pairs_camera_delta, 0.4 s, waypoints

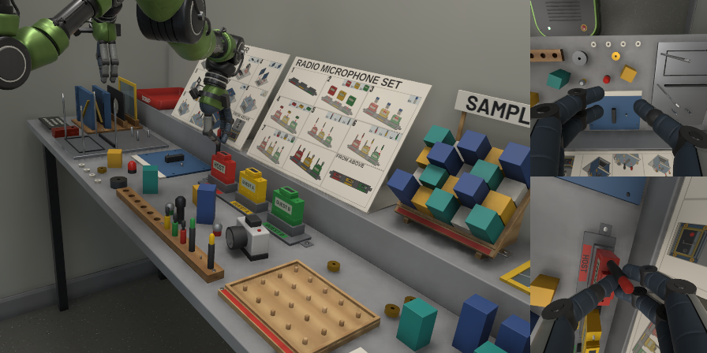R -121 -102 1250, 7 83 56, 56 -49 67, 0, tips 0 -9 145, 12 13 147, -12 2 144. L -424 -271 1246, -7 93 36, -52 -34 79, 32, tips 0 25 145, 12 -24 147, -12 -24 147. Base. Camera 501, 8 -93 -36

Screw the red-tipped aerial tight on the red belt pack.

R: position x=-6 y=+2 z=-2 rotation rx=-4.7 ry=+56.7 rz=+22.5 thumb thumb_x=+0 thumb_y=+7 thumb_z=-3 index index_x=+0 index_y=-10 index_z=-4 middle middle_x=+0 middle_y=+0 middle_z=+0 | L: position x=+0 y=+0 z=+0 rotation rx=+0.1 ry=+0.0 rz=+0.1 grip=-1 thumb thumb_x=+0 thumb_y=+0 thumb_z=+0 index index_x=+0 index_y=+0 index_z=+0 middle middle_x=+0 middle_y=+1 middle_z=+0
